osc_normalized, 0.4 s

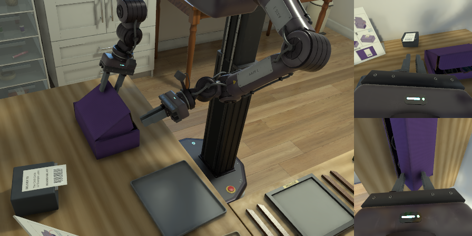R 479 44 934, 38 0 -93, 93 1 38, 43. L 452 287 967, 95 -3 -31, -10 -97 -20, 14. Base. Camera 788 1008 1623, -41 -66 -63, -88 48 7

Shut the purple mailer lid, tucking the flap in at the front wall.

[-0.089, 0.004, -0.146, 0.015, -0.247, -0.004, 0.00, 0.196, 0.101, 0.029, 0.421, -0.063, -0.175, 0.56, 0.000, 0.000, 0.000]
